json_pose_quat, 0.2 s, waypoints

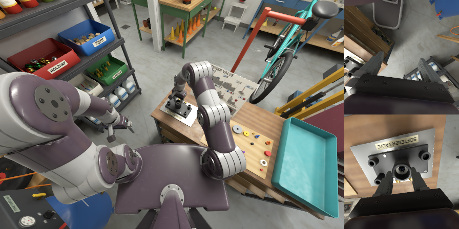R 529 -65 116, -1 0 -100, 56 83 0, 49. L 236 248 280, 0 0 -100, 0 100 0, 94. Base. Camera 8 -1 858, 48 -1 -88, -3 -100 0
{"right": {"position": [0.529, -0.065, 0.116], "rotation": [0.003, -0.296, -0.955, -0.001], "gripper": 0.049}, "left": {"position": [0.236, 0.248, 0.280], "rotation": [0.001, 0.000, -1.000, 0.001], "gripper": 0.094}, "base": [0.000, 0.000, 0.000]}

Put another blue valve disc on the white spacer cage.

{"right": {"position": [0.526, -0.068, 0.132], "gripper": 0.052}, "left": {"rotation": [0.000, 0.000, -1.000, 0.000]}}
